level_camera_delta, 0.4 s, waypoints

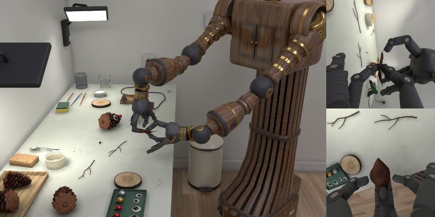R -101 700 1431, -5 100 -7, 41 8 91, 49, tips 0 -34 130, 23 102 130, 0 33 132, -23 103 129. L -62 703 1416, -91 13 39, -8 -99 12, 0, tips 0 8 144, 23 -86 142, 0 -6 147, -23 -86 142. Camera 860, 0 39 92, 100 0 0

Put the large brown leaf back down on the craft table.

R501510500500500500501t500500500i500501499m500501500r500500500 L501500500t500496498i500500500m500508496r500500500
